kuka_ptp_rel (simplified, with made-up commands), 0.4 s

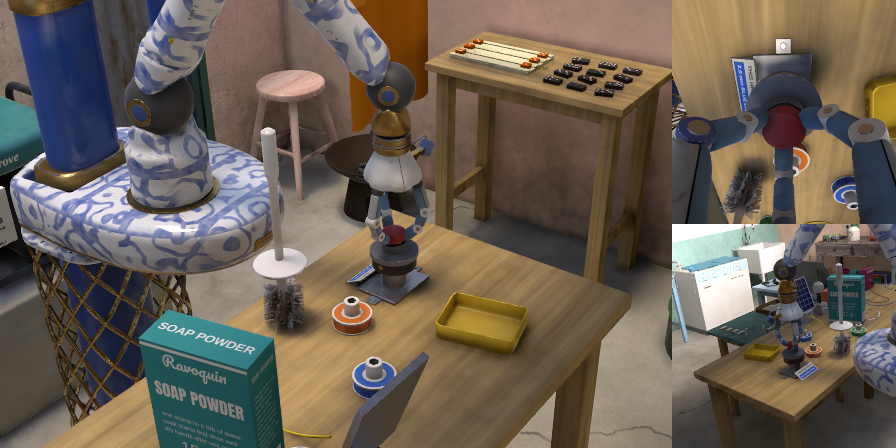R joints -6 25 14 120 -9 37 62, 432 123 936, 0 1 -100, 81 -59 -1, 30, tips 0 -23 146, 20 12 145, -21 12 145. Torso joints 574. Base. Camera 1115 -973 1715, -51 70 -51, 82 57 -5

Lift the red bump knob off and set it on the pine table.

PTP_REL {A1 9.40, A2 1.61, A3 11.22, A4 -0.16, A5 -8.08, A6 1.21, A7 -41.38}
GRIP(15.8)
